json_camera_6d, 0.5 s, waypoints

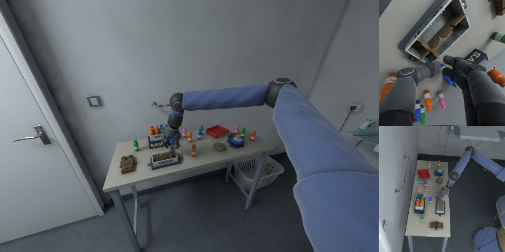R -131 133 850, -23 66 71, -85 -50 19, 3, tips 0 -14 177, 15 12 178, -15 12 178. Base. Head -19 26. Camera 598, 0 -90 -44
{"arm": {"position": [-0.131, 0.133, 0.850], "rotation": [-0.482, 0.560, -0.674, -0.847, -0.496, 0.194], "gripper": 0.003, "thumb": [0.000, -0.014, 0.177], "index": [0.015, 0.012, 0.178], "middle": [-0.015, 0.012, 0.178]}, "base": [0.000, 0.000, 0.000], "head": [-0.334, 0.453]}

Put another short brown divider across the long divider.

{"arm": {"position": [-0.236, 0.127, 0.810], "rotation": [0.066, 0.609, -0.790, -0.954, -0.194, -0.230], "gripper": 0.003, "thumb": [0.000, -0.014, 0.177], "index": [0.015, 0.012, 0.178], "middle": [-0.015, 0.012, 0.178]}, "base": [0.000, 0.000, 0.001], "head": [-0.334, 0.454]}
